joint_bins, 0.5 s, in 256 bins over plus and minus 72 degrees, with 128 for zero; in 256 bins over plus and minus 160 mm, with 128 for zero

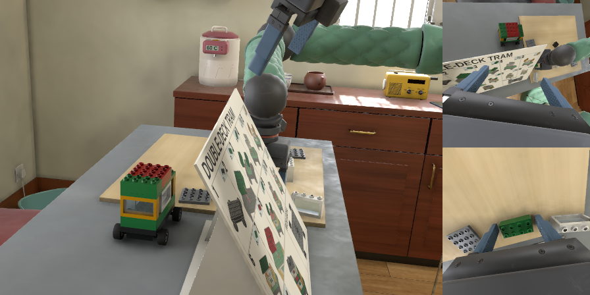R joints 90 22 -96 99 -91 84 -168, 740 67 29, 0 0 -100, -91 42 0, 77. L joints 96 60 -72 103 105 -83 6, 789 306 349, 26 -43 -87, -67 -73 16, 110. Torso joints 600. Base. Camera 997 1031 440, -17 -94 -30, -99 16 5

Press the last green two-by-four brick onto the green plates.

128 128 128 128 128 128 128 117 128 128 128 128 128 128 128 255 128 128 128 128
